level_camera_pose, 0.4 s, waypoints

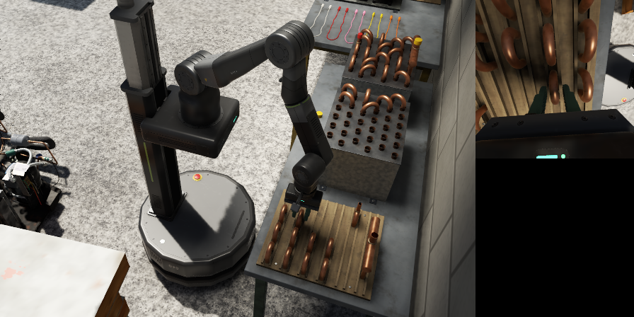R 207 1215 875, 0 100 0, -94 0 34, 30. Base. Camera 1254, 0 73 68, 100 0 0
R552804469500600500406500534030 B500500500

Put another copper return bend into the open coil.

R552804469500600500406500534000
